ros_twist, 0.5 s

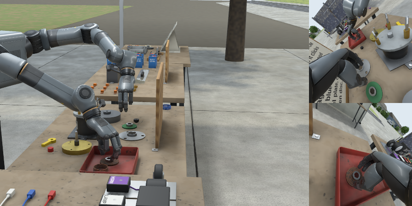R 794 -222 39, 1 0 -100, 97 -25 1, 42, tips 17 17 124, 26 76 125, 6 76 125, -13 41 66. L 665 117 108, 0 0 -100, -46 89 0, 40, tips 16 -19 123, 26 -75 125, 6 -75 125, -13 -40 66. Base. Camera 1490 -1343 591, -40 87 -27, 91 42 1

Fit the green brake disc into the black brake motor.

right_twist: {linear: {x: -0.090, y: 0.002, z: 0.107}, angular: {x: 0.00, y: 0.00, z: 0.00}}
right_gripper: {position: 0.027}
right_thumb: {thumb_x: 0.000, thumb_y: 0.014, thumb_z: -0.001}
right_index: {index_x: -0.002, index_y: -0.010, index_z: -0.001}
right_middle: {middle_x: 0.000, middle_y: -0.010, middle_z: -0.001}
right_ring: {ring_x: 0.000, ring_y: 0.000, ring_z: 0.000}
left_twist: {linear: {x: -0.001, y: 0.091, z: -0.060}, angular: {x: 0.01, y: -0.01, z: -0.07}}
left_gripper: {position: 0.040}
left_thumb: {thumb_x: 0.000, thumb_y: 0.000, thumb_z: 0.000}
left_index: {index_x: 0.000, index_y: 0.000, index_z: 0.000}
left_middle: {middle_x: 0.000, middle_y: 0.000, middle_z: 0.000}
left_ring: {ring_x: 0.000, ring_y: 0.000, ring_z: 0.000}
cmd_vel: {linear: {x: 0.000, y: 0.000}, angular: {z: 0.000}}
